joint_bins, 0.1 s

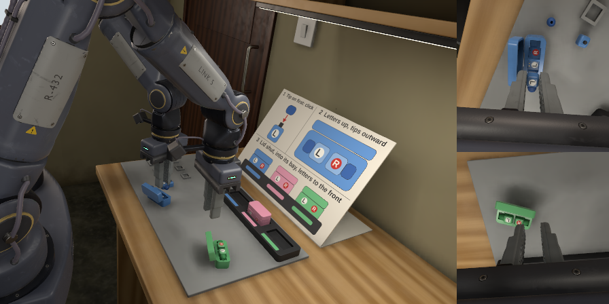R joints -27 28 -20 106 -14 51 17, 437 -166 116, 1 0 -100, 0 100 0, 19. L joints -17 40 14 108 -36 50 -12, 402 32 73, 0 0 -100, 93 37 0, 15. Torso joints 440. Base. Camera 131 -673 531, 49 76 -43, 87 -48 13

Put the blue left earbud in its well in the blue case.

128 128 128 128 128 128 128 44 128 131 126 129 126 124 130 22 128 128 128 128
